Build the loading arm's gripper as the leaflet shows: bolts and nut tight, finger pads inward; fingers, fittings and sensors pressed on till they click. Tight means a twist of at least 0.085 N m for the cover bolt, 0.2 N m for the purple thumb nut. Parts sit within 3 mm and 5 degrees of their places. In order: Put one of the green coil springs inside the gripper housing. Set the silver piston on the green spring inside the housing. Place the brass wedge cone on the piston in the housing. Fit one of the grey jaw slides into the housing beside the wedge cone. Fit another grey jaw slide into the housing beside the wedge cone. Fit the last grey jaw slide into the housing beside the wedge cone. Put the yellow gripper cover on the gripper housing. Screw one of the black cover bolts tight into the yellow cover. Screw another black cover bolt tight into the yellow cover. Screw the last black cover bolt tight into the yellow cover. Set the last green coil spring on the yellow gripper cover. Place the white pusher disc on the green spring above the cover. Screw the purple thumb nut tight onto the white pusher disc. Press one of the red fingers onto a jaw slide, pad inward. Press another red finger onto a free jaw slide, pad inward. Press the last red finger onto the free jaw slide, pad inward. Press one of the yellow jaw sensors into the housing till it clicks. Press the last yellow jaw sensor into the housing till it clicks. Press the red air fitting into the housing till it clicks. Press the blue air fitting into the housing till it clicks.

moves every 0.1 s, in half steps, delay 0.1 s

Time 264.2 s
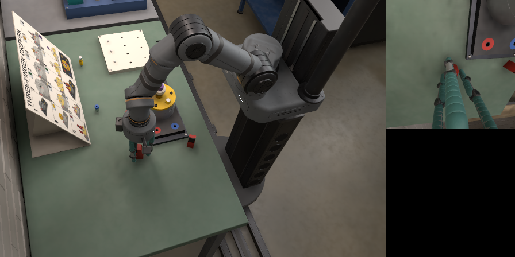C555 R487776410500600500548500588046e516653419

hold
hold
hold
hold
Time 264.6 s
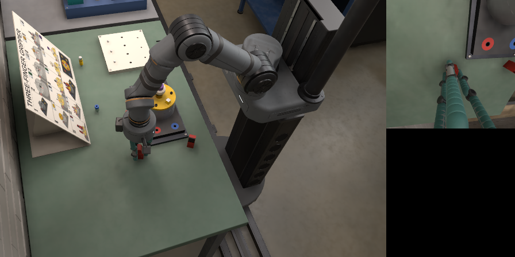C555 R487776410500600500548500588029e516653419

R500498500
R500484500
R500464500
R500432500
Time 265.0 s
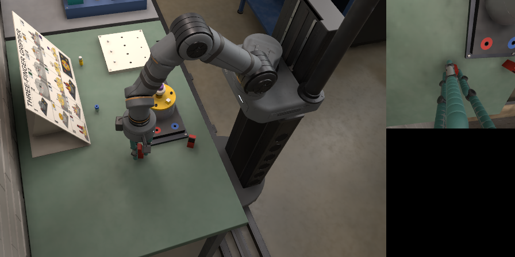C555 R487774409500600500548500588029e517652419

R501404502500498500500
R501386509500494500500
R504384521502488499500
R510398548501468497500
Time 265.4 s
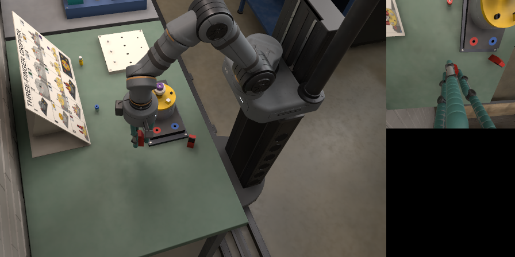C555 R487753411499600500545501589029e527640423

R519418577501448497500
R525442602501434497500
R528458614502426499500
R530464618502424499500
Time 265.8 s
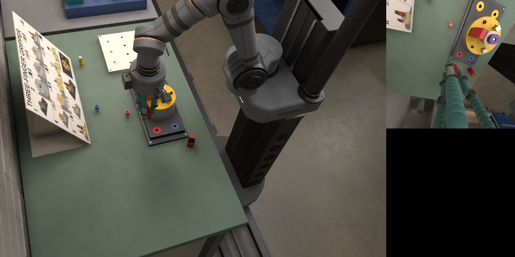C555 R493736431499600499500501600029e541628438

R531464619503422498500
R531466619503422498500
R529472616503424498500
R525494602502434496500e507498526
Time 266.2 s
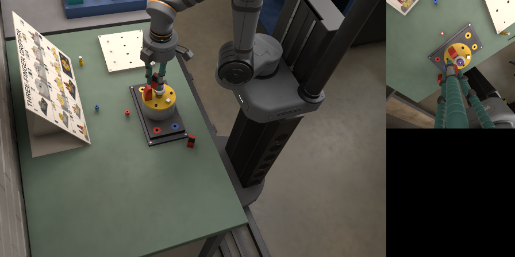C555 R500729456498600499445500584029e550625448

R520522582502446496500e483500518
R513558553503464498500e459504513
R508582528504482500500e443510514
R503572512503492501500e450514510
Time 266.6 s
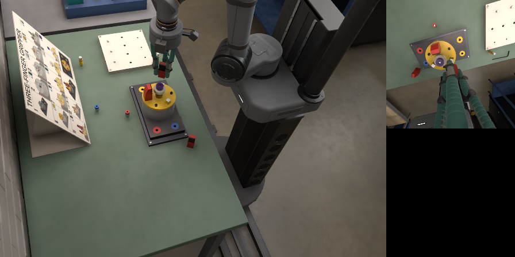C555 R503740468500600499424501565029e542626452

R500548504e468514505
R501522502e488510500
hold
R500500500
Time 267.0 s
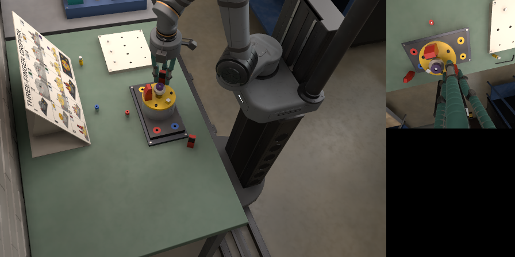C555 R503746469500600500423500564029e538628453

hold
hold
hold
R502506499
R502514499499502498500
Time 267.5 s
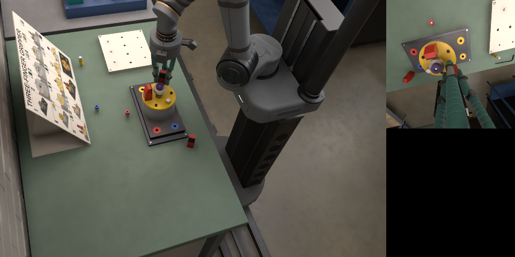C555 R503746469500600500423500564029e538628453

R500520500
R498522501e486510504
R500524500e488514500
R502520499e489510502
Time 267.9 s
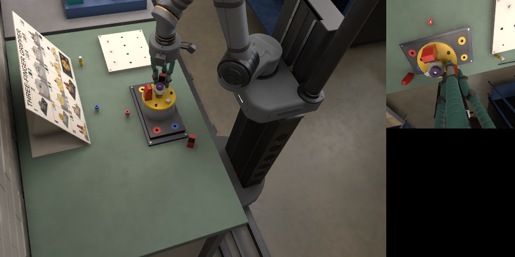C555 R503751469501600499424501565029e535630454

R500510500501500502500
R500508500
hold
hold
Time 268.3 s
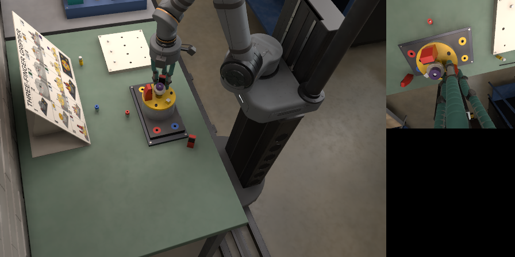C555 R503752468500600499424500565029e534631454

R500502500
R500496500
hold
hold
hold
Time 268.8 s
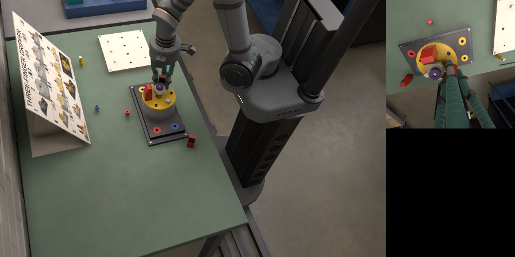C555 R503752468500600499424500565029e534631454

R500498500500500500514
R500498500500500500507
hold
hold
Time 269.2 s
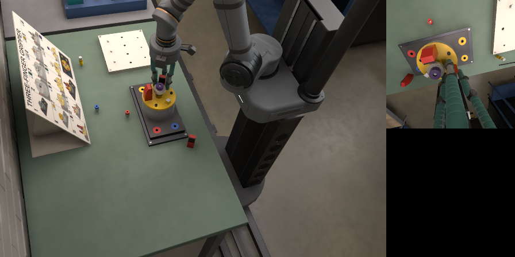C555 R503752468500600500424500565036e534630454

R500496500
R500482500
R500462500
R500434500
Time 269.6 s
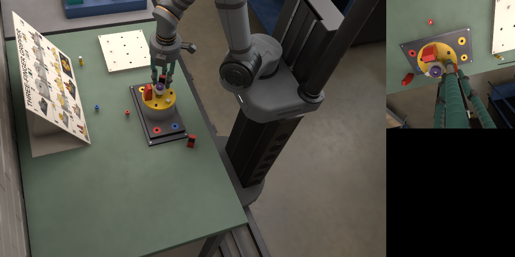C555 R503749468500600499424500565036e536630453

R502418496
R514428480
R525450461499500498510
R541494437
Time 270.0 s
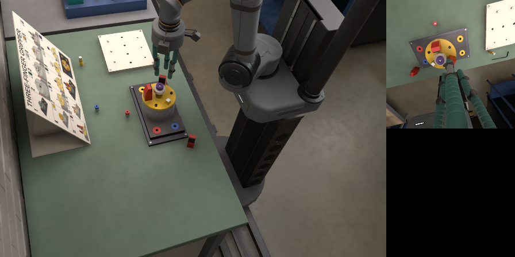C555 R505733464499600500424500565036e551625446

R557536416
R564558405502502499500e534506463
R565562404e530514461
R567564403500502500500e525518464
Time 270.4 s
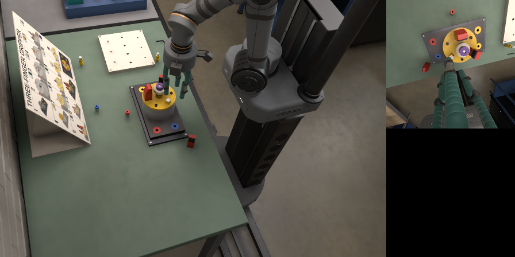C555 R516741448500600500425500566046e557626441

R566562405
R559562412
R552560424498502501500
R534552451
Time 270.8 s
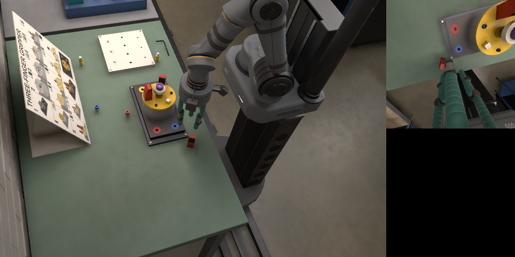C555 R530757427500600501426499567046e558631431

R515540479
R501522495
R499508498
hold
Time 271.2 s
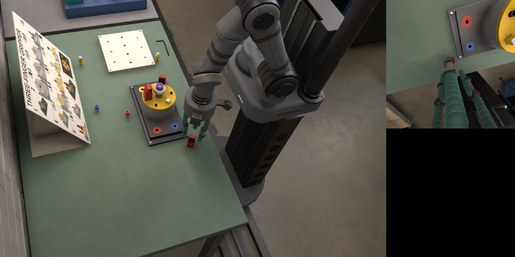C555 R532762424500600500426500567046e554634428

hold
hold
Re532518511
hold
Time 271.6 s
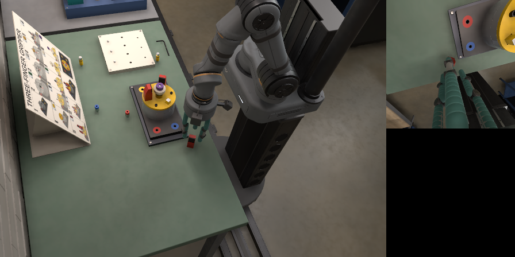C555 R532763424500600500426500567046e556635429

hold
hold
hold
hold
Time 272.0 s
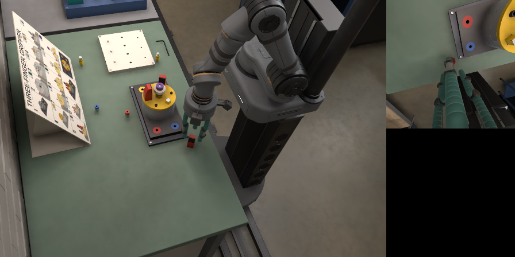C555 R532762424500600500426500567046e558636429

R501512502500498500500
R497530502e477520497
R496548500e469536495
R500554500500498500500
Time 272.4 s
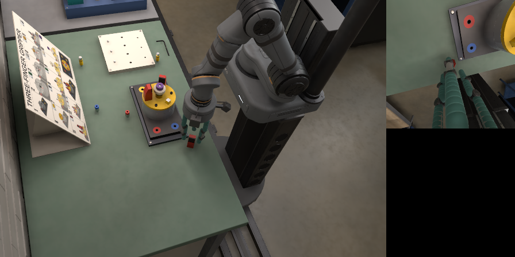C555 R532767424500600500425500566046e555638429

R503548501
R500536500
R499518498
R500506500500500500475
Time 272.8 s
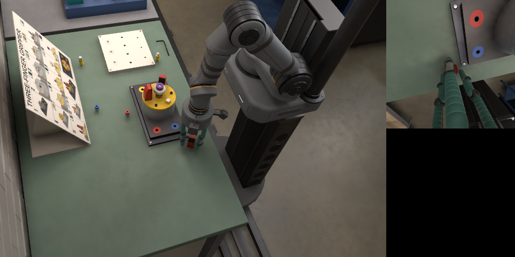C555 R532776424500600500425500566046e548646428

hold
hold
hold
hold
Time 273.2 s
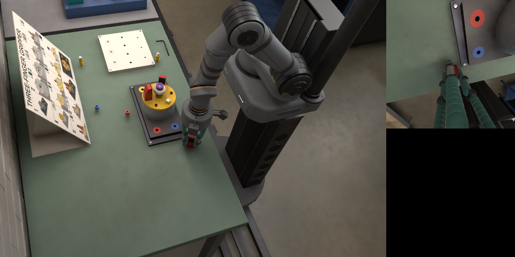C555 R532776424500600500425500566030e548646427

hold
R500496500
R500482500500502500500
R498462504500508500500
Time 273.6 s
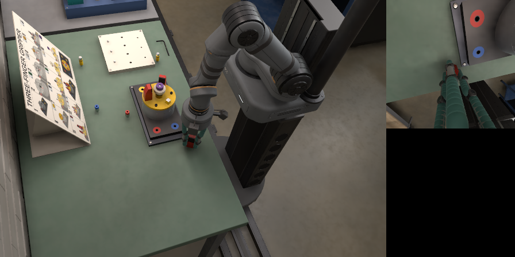C555 R532776424500600500425500566029e548646427

R488444515500530500500
R476434526500558500500
R466436540500582500500
R460444546502598499500
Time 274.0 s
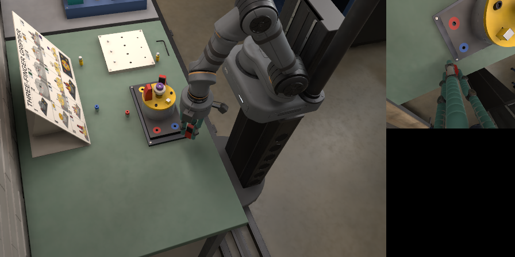C555 R527762429499600500456500590029e555636432

R459448548501604497500
R458448549500604500500
R456446550500606500500
R458448549502604499500
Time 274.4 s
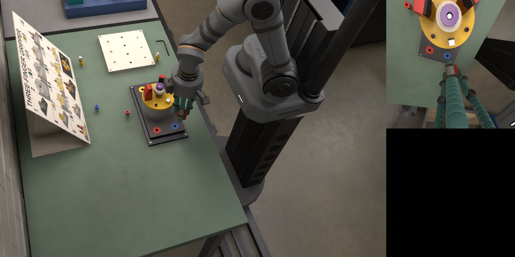C555 R520752439500600499523501597029e556632437

R459450548502602499500
R461452547500600500500
R467474539500582500500e492504514
R474498530502564499500
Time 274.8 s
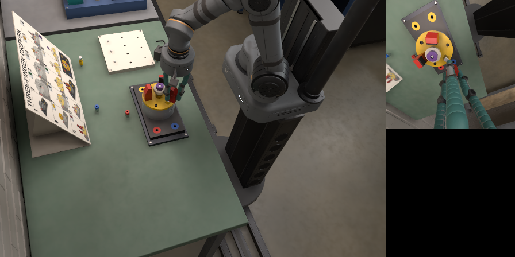C555 R511741450500600499587500550029e555630441

R486522516503536501500
R493532504501514502500
R500524500
hold
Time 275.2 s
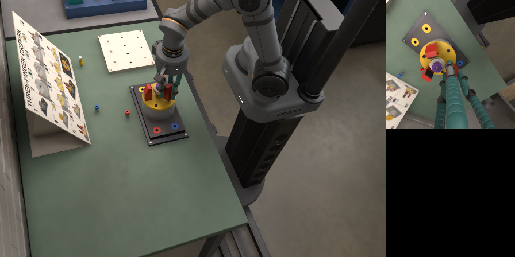C555 R509746452501600500594499534029e551632442

R501500502
hold
hold
hold
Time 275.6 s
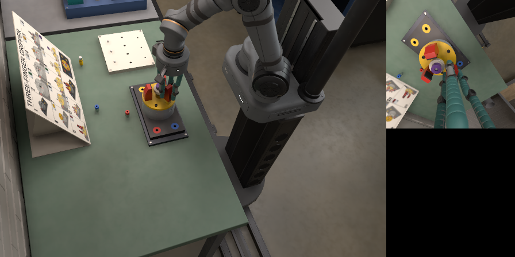C555 R509746452500600500594500534029e551633442

R500504500503498501500
R501508497503494501500
R501512497
R500512500
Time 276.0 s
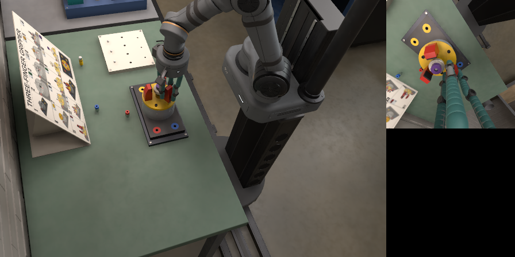C555 R509748452500600501593500537029e550633442

hold
hold
R500500500
hold
R500502500
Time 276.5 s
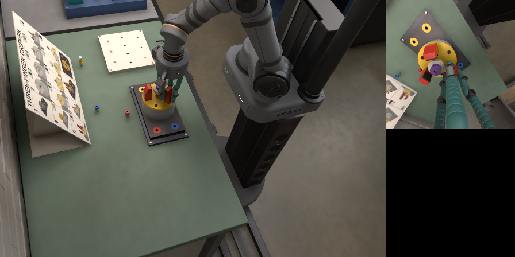C555 R509749452500600501593500537029e550633442

R500508500
R500514500
R500518500
R500516500
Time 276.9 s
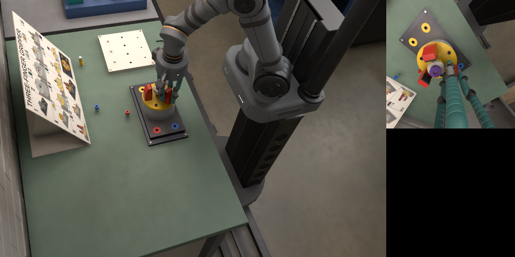C555 R509751452500600501593500537029e548634442

R500510500
hold
hold
R500502500
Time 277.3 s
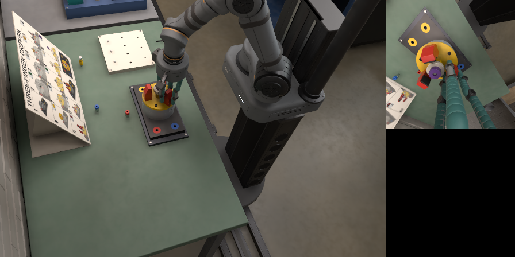C555 R509752452500600501593500537029e548635443

R500496500
hold
hold
hold
R500498500500500500515
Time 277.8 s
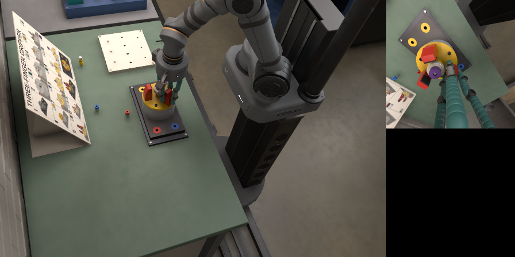C555 R509752452500600501593500537029e548635443

R500498500500500500507
hold
hold
R500496500
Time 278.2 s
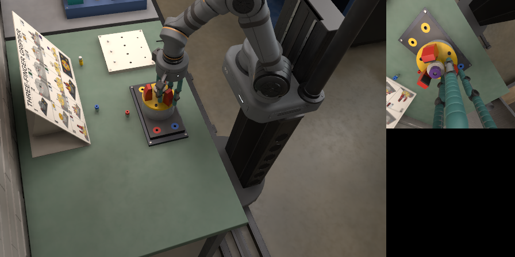C555 R509751452500600501593500537044e548634443

R500484500
R500466500
R500442500
R497422502
